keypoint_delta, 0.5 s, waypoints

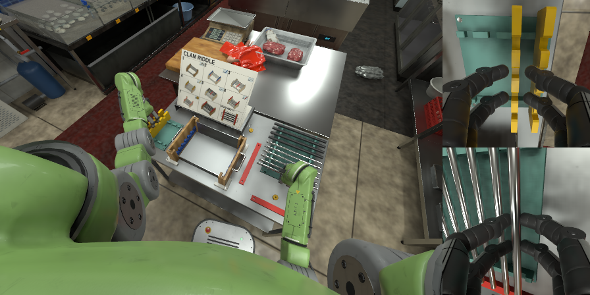R 318 752 278, 18 92 34, -42 38 -82, 6, tips 18 -11 145, 18 11 145, -18 11 145, -18 -11 145. L -378 690 555, 0 100 1, -89 0 45, 17, tips 18 17 146, 18 -17 147, -18 -16 147, -18 17 146. Base. Head 13 60. Camera 789, 0 87 50, 100 0 0

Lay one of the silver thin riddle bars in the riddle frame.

R427429533505495509511493519t500515493i500478489m500477489r500523488 L500500500496500502504500498t500500500i500500500m500500500r500500500 B500500500 E499499
